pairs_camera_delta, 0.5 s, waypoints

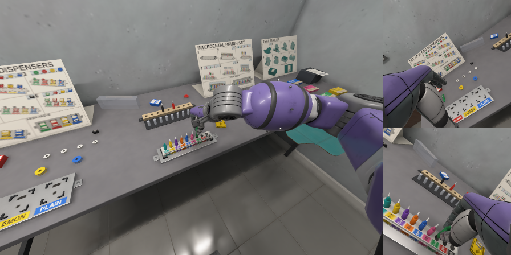R 22 9 507, -2 68 73, -42 -67 61, 0, tips 15 37 124, 16 58 125, 6 45 63, -11 43 56. L -439 80 88, 0 71 70, 43 63 -64, 96, tips 15 12 123, 21 -106 124, 4 -106 125, -13 -107 122. Base. Head -25 45. Camera 441, 0 -71 -70

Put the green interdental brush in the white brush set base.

R: position x=+1 y=+3 z=+2 rotation rx=-0.1 ry=-0.5 rz=+0.5 thumb thumb_x=+2 thumb_y=+14 thumb_z=-5 index index_x=+2 index_y=-12 index_z=-4 middle middle_x=+0 middle_y=+0 middle_z=+0 ring ring_x=+0 ring_y=+0 ring_z=+0 | L: position x=+0 y=+0 z=+0 | base forward=+0 left=+0 turn_left=+0.0 | head pan=+0.1 tilt=+0.0
